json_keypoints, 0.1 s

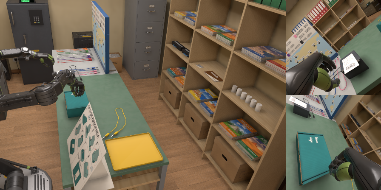R 509 40 1029, 0 0 -100, 72 70 0, 0, tips 15 41 124, 21 51 126, 4 49 125, -12 51 121, -28 53 109. L 369 648 992, 50 -1 -87, -86 12 -49, 30, tips 15 -24 125, 21 -69 125, 4 -70 125, -12 -70 122, -27 -72 109. Base. Camera 376 -1385 1899, 34 78 -52, 93 -36 7
{"right": {"points": [508.2, 39.6, 1148.8, 501.6, 32.6, 1028.8, 515.9, 46.6, 1028.9], "thumb": [14.6, 40.8, 124.0], "index": [20.8, 51.0, 125.5], "middle": [4.1, 49.3, 125.2], "ring": [-12.3, 51.1, 121.1], "little": [-27.8, 52.8, 109.2]}, "left": {"points": [309.7, 649.3, 1096.6, 347.6, 651.2, 980.1, 390.7, 645.0, 1004.7], "thumb": [15.0, -24.5, 124.7], "index": [21.3, -69.0, 125.1], "middle": [4.2, -69.8, 124.8], "ring": [-12.4, -70.4, 122.0], "little": [-27.5, -71.9, 109.3]}, "base": [0.0, 0.0, 0.000]}

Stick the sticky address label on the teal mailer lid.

{"right": {"points": [508.2, 39.3, 1149.3, 501.4, 32.3, 1029.2, 516.0, 46.6, 1029.3], "thumb": [15.1, 44.5, 122.9], "index": [21.0, 47.5, 124.3], "middle": [4.1, 49.0, 125.0], "ring": [-12.3, 51.0, 121.1], "little": [-27.8, 52.7, 109.2]}, "left": {"points": [328.0, 647.2, 1091.0, 354.1, 661.3, 972.1, 399.6, 655.5, 991.9], "thumb": [15.1, -23.8, 123.9], "index": [21.0, -69.7, 125.0], "little": [-27.5, -71.8, 109.3]}}
